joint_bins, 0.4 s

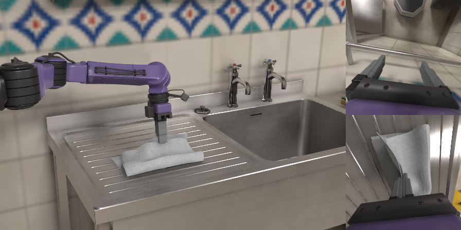R joints 81 20 -81 78 -123 98 -35, 268 -704 64, -18 1 -98, -98 4 18, 3. L joints 137 -7 41 56 11 -104 70, 553 -6 351, 0 0 -100, 0 100 0, 94. Torso joints 839. Camera -1068 -110 683, 85 -40 -34, -43 -90 0

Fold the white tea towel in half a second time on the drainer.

104 132 122 79 96 144 165 0 128 127 128 127 128 128 128 255 128
